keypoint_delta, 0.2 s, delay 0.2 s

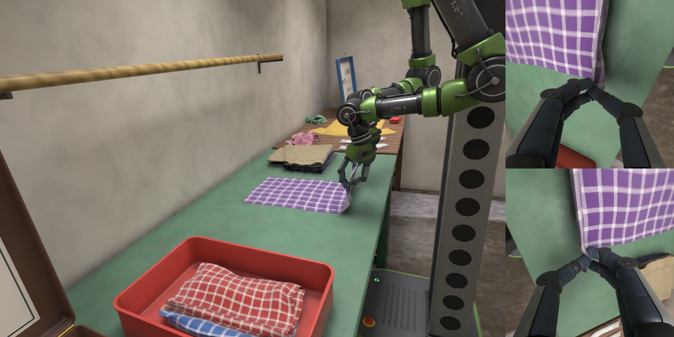R 365 415 1149, -31 94 15, -85 -34 40, 0, tips 0 -7 144, 12 3 146, -12 3 146. L 274 415 949, -31 94 15, 85 34 -40, 0, tips 0 6 145, 12 -4 146, -12 -3 145. Base. Camera 521, -3 33 94, 100 10 0

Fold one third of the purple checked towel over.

R472472514482494510483491509t500528481i500478487m500478487 L472472513480494509482491508t500470480i500523487m500521488 B500500500
